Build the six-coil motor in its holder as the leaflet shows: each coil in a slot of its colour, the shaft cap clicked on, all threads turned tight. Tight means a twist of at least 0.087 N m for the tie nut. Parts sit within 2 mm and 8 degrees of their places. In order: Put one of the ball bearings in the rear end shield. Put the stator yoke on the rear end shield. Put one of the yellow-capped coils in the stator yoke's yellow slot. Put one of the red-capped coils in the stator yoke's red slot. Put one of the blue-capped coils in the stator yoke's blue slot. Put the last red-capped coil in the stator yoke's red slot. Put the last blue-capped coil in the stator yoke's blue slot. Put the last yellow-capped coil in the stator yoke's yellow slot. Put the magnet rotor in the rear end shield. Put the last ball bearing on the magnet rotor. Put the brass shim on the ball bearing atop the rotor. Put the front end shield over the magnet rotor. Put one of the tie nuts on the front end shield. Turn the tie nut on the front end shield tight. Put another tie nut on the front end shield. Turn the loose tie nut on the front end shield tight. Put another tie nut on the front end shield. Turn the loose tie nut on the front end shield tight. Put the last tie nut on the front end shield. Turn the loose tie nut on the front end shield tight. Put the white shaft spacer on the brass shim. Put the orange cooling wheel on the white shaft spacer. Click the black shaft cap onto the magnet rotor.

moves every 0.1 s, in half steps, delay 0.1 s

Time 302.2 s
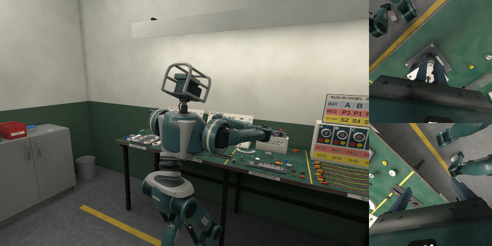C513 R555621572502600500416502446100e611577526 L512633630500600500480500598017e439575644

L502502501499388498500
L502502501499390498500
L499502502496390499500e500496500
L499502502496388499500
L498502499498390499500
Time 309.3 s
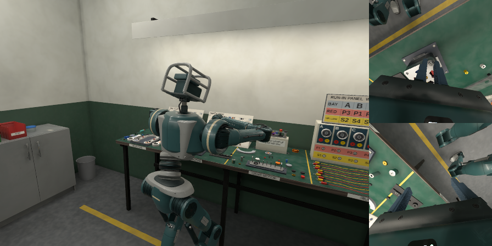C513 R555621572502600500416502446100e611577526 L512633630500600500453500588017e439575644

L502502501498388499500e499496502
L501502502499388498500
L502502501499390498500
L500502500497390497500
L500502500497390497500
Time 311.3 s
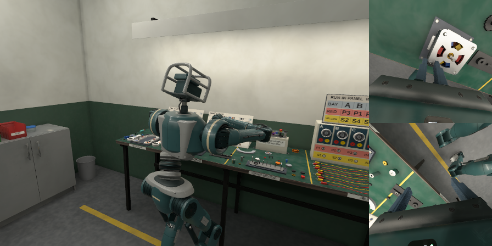C513 R555621572502600500416502446100e611577526 L512633630500600500596500471017e439577644

L500502500498390499500
L500502500499396498500e500496500
L500502500499432498500
L501502498
hold
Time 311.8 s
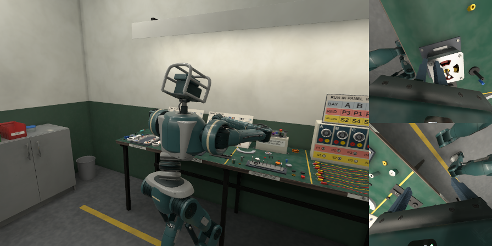C513 R555621572502600500416502446100e611577526 L512633630500600500582500557017e439576644

hold
L500502500500500500483
hold
hold
hold
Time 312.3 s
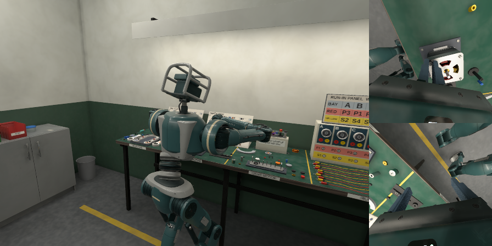C513 R555621572502600500416502446100e611577526 L512633630500600500582500557009e439576644

L500502500499510502500
L500502500499546502500
L500502500502586501500
L500502500502608501500
L500502500504612501500
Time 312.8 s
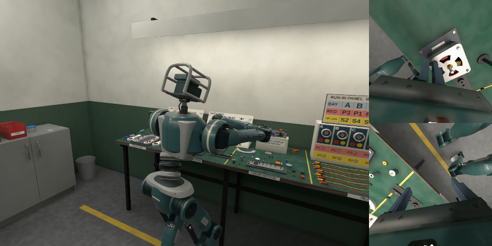C513 R555621572502600500416502446100e611577526 L512633630500600500598500520009e439577644

L500502500504614501500
L500502500504614501500
L500502500502614501500e500490500
L500502500504612501500
L500502500504612501500
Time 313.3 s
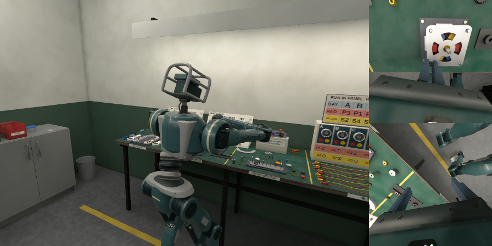C513 R555621572502600500416502446100e611577526 L512633630500600499569500428009e439576644

L500502500504612501500
L500502500502612501500
L500502500502612501500
L500502500504612501500
L500502500504610501500
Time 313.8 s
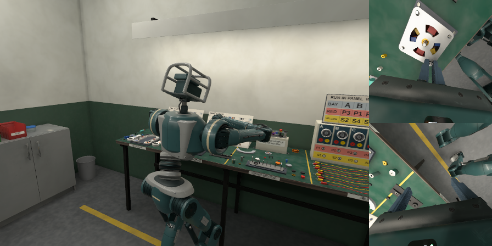C513 R555621572502600500416502446100e611577526 L512633630500600499475499403009e439576644

L500502500504610501500e500496500
L500502500502612501500
L500502500502612501500
L500502500504612501500
L500502500504610501500e502494501
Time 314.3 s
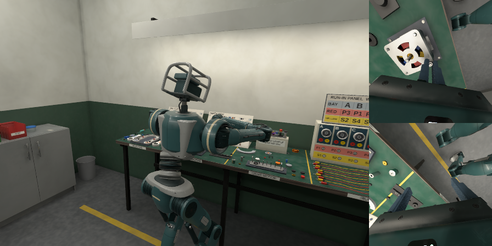C513 R555621572502600500416502446100e611576526 L512633630500600499405500469009e439576644

L500502500503610503500
L500502500503612503500
L500502500502612501500
L500502500502610501500
L500502500504610501500
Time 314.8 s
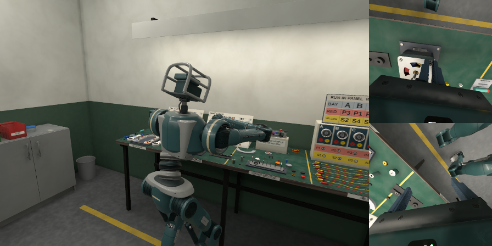C513 R555621572502600500416502446100e612576526 L512633630500600499423500564009e439575644

L500502500504610501500e502492501
L500502500502604501500
L500502500502568501500
hold
hold
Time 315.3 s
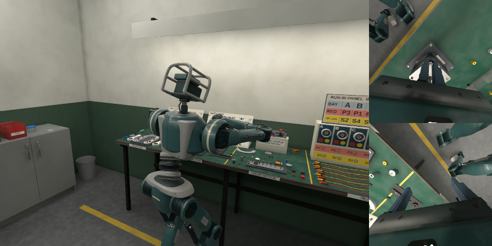C513 R555621572502600500416502446100e611577526 L512633630500600499490501599009e439574644

L500502500500500500500
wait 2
L500502500500500500510
L500502500500500500508
hold
L501502498500498500500
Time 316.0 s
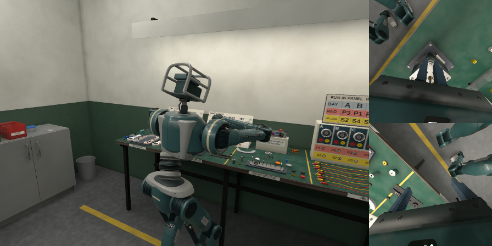C513 R555621572502600500416502446100e611577526 L512633630500600500493500600017e439574644

L501502498500492500500
L501502498500460500500
L500502500498426499500
L500502500498406499500
L500502500498404499500
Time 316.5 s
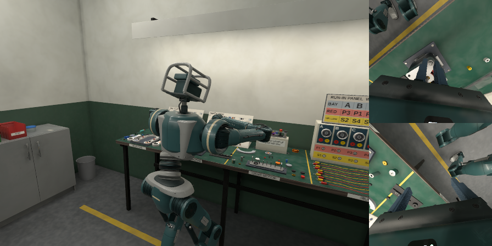C513 R555621572502600500416502446100e611577526 L512633630500600500466500594017e439575644

L502502501499404498500
L502502501499404498500e500498500
L499502502499404498500
L500502500496404499500
L500502500496404499500
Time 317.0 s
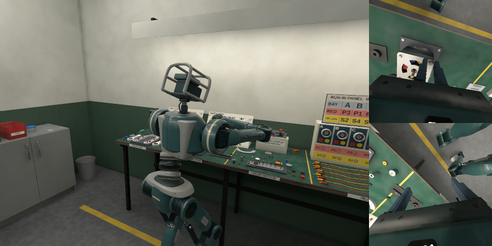C513 R555621572502600500416502446100e611577526 L512633630500600500406500535017e439575644

L500502500498404499500
L500502500498404499500e500500500
L501502498499410498500
L501502498499444498500
L500502500500478500500
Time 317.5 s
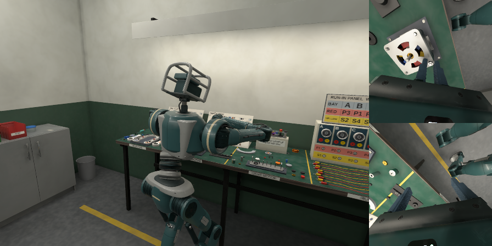C513 R555621572502600500416502446100e611576526 L512633630500600500413499451017e439576644

hold
hold
hold
L500502500500502500483
hold
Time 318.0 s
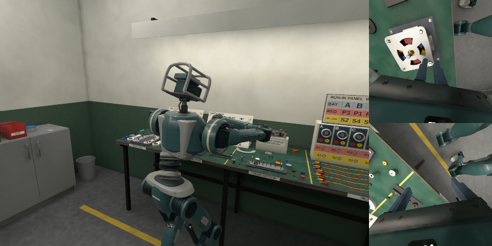C513 R555621572502600500416502446100e611576526 L512633630499600500418499443017e439576644

hold
hold
L500502500500522500500
L500502500500558500500
L500502500502584501500
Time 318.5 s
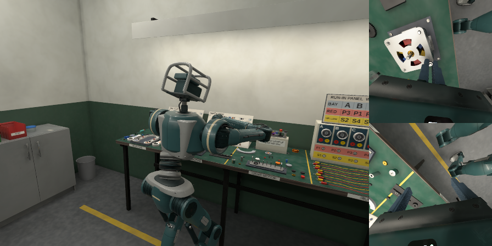C513 R555621572502600500416502446100e611576526 L512633630499600500412499452009e439576644

L500502500502592501500e500496500
L500502500502594501500
L500502500502594501500
L500502500502594501500
L500502500502596501500
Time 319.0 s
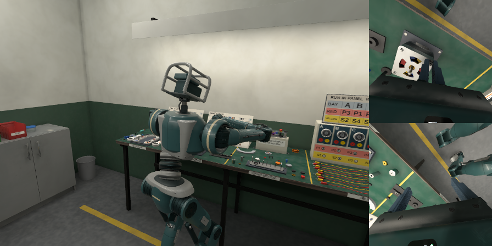C513 R555621572502600500416502446100e611576526 L512633630500600499405500531009e439575644

L500502500502576501500
L500502500502540501500
hold
hold
L500502500500528500500e502490501
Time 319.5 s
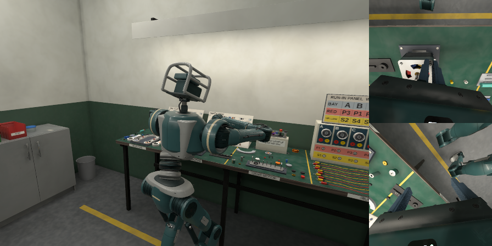C513 R555621572502600500416502446100e612576526 L512633630500600500425500566009e439576644

L500502500502552501500
L500502500502562501500
L500502500502560501500
L500502500500540500500
hold
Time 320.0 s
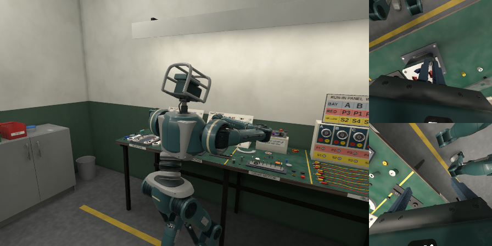C513 R555621572502600500416502446100e611577526 L512633630500600500459500591010e439574644

hold
hold
L500502500500502500510
L500502500500502500507
hold
hold
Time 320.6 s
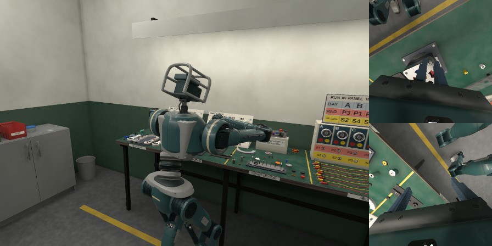C513 R555621572502600500416502446100e611577526 L512633630500600499462500592018e439574644

L500496500
L500486500
L500470500
L500458500
L500456500
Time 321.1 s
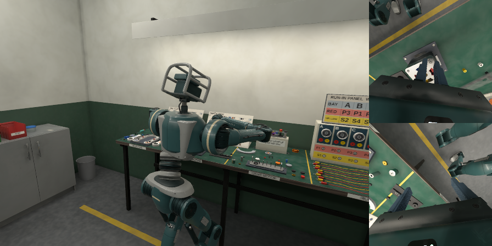C513 R555621572502600500416502446100e611577526 L512629630500600500462500592017e439574644

L500464500
L500476500
hold
hold
hold
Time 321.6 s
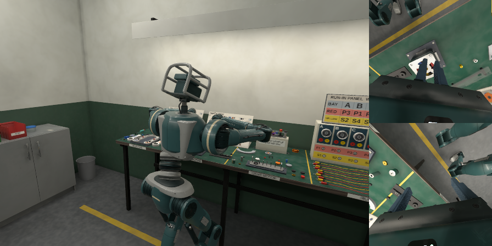C513 R555621572502600500416502446100e611577526 L512622630500600499462500593017e439571644

L514500494500486500500
L530498490500472500500
L537496488500464500500
L537496488498462499503
L537498488498462499500
L539498488500464500500
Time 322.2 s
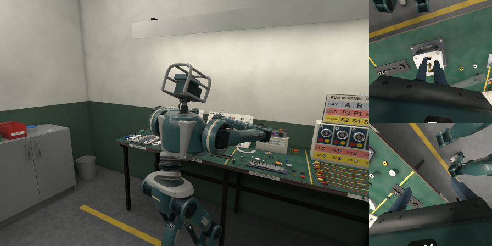C513 R555621572502600500416502446100e611577526 L519622628500600500441500581019e447571645

L539498488500464500500
L539498488499462498500e537492502
L537498488499462498500
L537498488500464500500
L537498486500464500500
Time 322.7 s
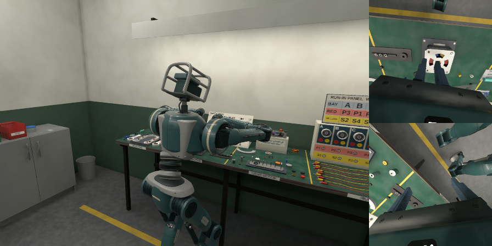C513 R555621572502600500416502446100e611576526 L528621625500600500419500559020e458569646

L539498487498464499500
L539498488499464498500
L537500488499462498503
L537500488500462500500
L537500488500464500500
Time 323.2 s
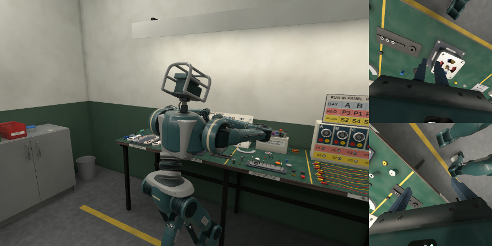C513 R555621572502600500416502446100e611576526 L539621622500600500403500526023e469569645

L539500488500464500500
L537500488499464498500
L537500488499462498500
L537500488498462499500e539492488
L539502488500464500500
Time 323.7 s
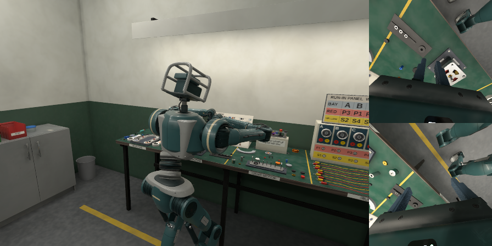C513 R555621572502600500416502446100e611576526 L548621619500600500400500495023e479569643

L539502488500464500500
L537502488500464500500
L537502488499464498500
L537502488499464498500
L537502488500462500500
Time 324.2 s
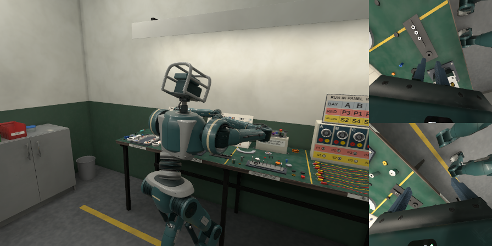C513 R555621572502600500416502446100e611576526 L558622616499600500407499462023e489568640

L537504488500462500500
L539504488500464500500
L537502488499464498500
L537502486499464498500
L537504488500464500500
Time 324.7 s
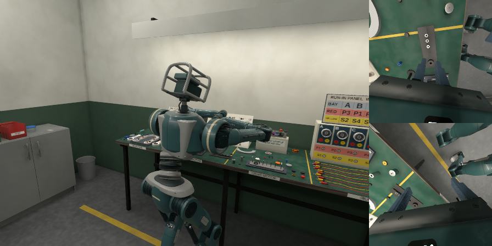C513 R555621572502600500416502446100e611576526 L569622612499600500428499431023e498568635

L537506488500464500500
L532512491501466498500
L528522491501472498500
L518542495500484500500
L509558498
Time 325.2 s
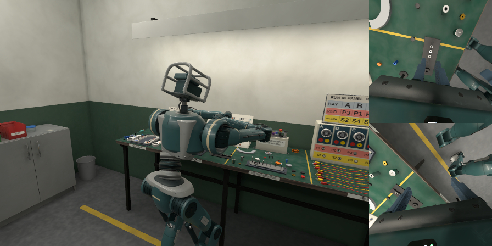C513 R555621572502600500416502446100e611576526 L578625610500600500453500412023e506570629

L502558501
L500542500
L501522498
L500508500
hold
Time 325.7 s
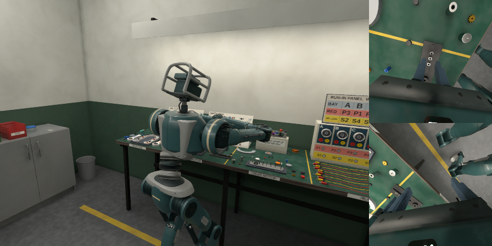C513 R555621572502600500416502446100e611576526 L579637609499600500454500411023e508576628

hold
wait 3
L498512501
L495528503
L495540503499500498500
L495542503
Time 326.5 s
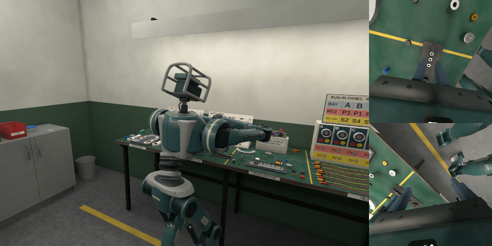C513 R555621572502600500416502446100e611576526 L579640609499600500454500411023e507577629

L495534503
L498524501
L500512500
hold
hold
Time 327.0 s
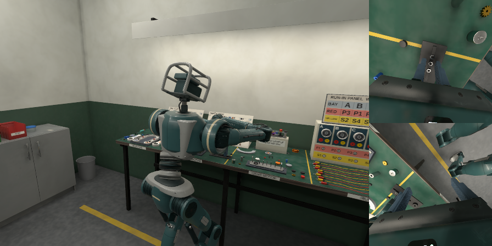C513 R555621572502600500416502446100e611576526 L578648610500600500454500411023e506581629

L500500500500500500477
hold
hold
hold
hold
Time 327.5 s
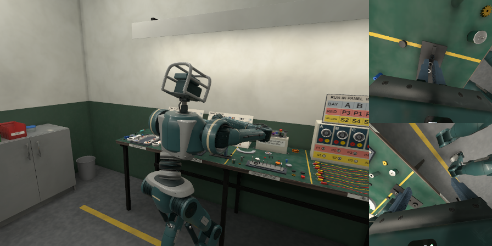C513 R555621572502600500416502446100e611576526 L578648610500600500454500411011e506581629

hold
L500484500
L500464500
L500442500
L500428500
L500422500
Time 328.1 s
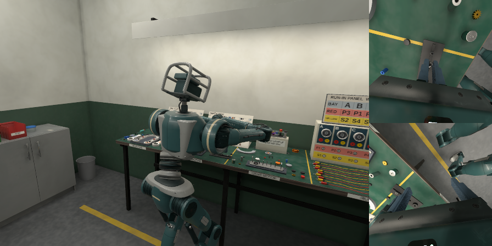C513 R555621572502600500416502446100e611576526 L578639610501600500454500411010e506578630

L498424499
L498438499
L498454499
L500478500
hold
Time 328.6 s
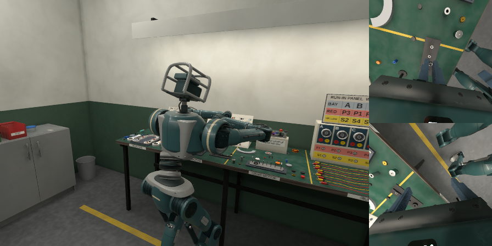C513 R555621572502600500416502446100e611576526 L578623610501600499454500411010e505569630

hold
hold
hold
L487500509500484500500
L472500519500470500500
L465498525500462500500
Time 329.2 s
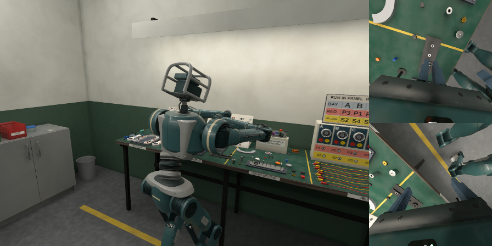C513 R555621572502600500416502446100e611576526 L576623611500600500461500408010e505569631

L465500525498462501500
L466500523498462501500
L464500523500462500500
L464498525500462500500
L465500525498460499500
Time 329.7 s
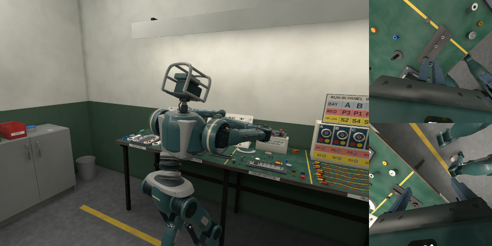C513 R555621572502600500416502446100e612576526 L568622617500600500491500400010e496569637

L465500525498460499500
L465500525500462500500e464490515
L466500523499462502500
L466498523499462502500
L464500525498462499500
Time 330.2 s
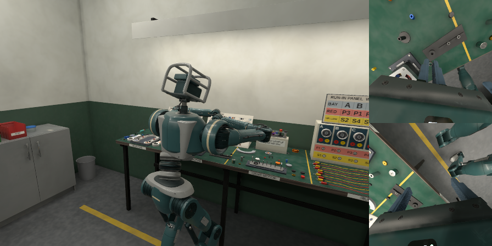C513 R555621572502600500416502446100e612577526 L558622624500600500531500405010e486568641

L464500525498462499500
L464500525500462500500
L466500523500462500500
L465500525500462500500
L465500525498460499500
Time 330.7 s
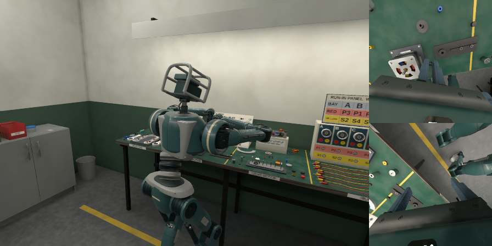C513 R555621572502600500416502446100e611577526 L548622630500600500562500421010e476568644

L465500525498460499500
L466500523499462502500
L466502523499462502500
L469504520500464500500
L479518515500476500500
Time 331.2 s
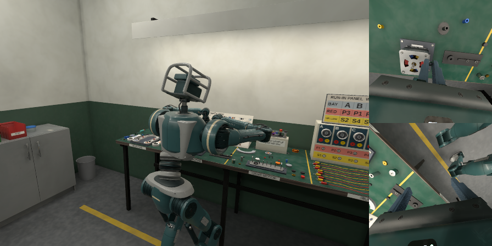C513 R555621572502600500416502446100e611577526 L540622636500600500584500445010e466568646

L491528508
L497522503
hold
L500500500501500498500
hold
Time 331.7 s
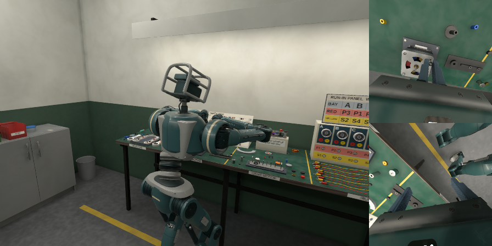C513 R555621572502600500416502446100e611577526 L537626638500600500589500454010e463570646

hold
L501500498
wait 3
L500508500
L500516500
L500518500
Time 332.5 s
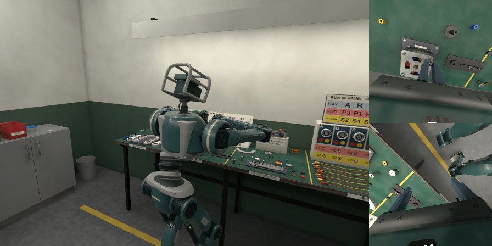C513 R555621572502600500416502446100e611577526 L537628638500600500589500454010e463570646

L500516500
L500510500
hold
hold
L498504499
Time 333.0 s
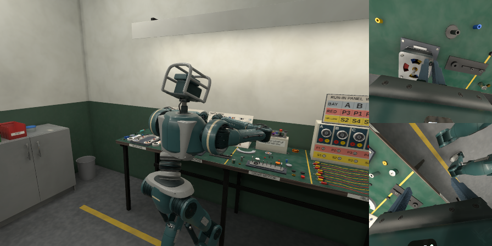C513 R555621572502600500416502446100e611577526 L537630638500600500589500454010e463572646

L498510499
L500512500
L500510500
L500506500
hold
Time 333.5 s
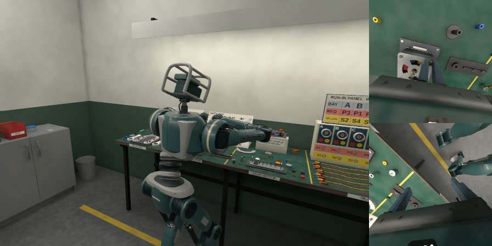C513 R555621572502600500416502446100e611577526 L537633638500600500589500454010e463573646

hold
L500502500
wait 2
L500504500499546502500
L500504500501590502500
L500504500501612502500e502496501
L500502500502612501500
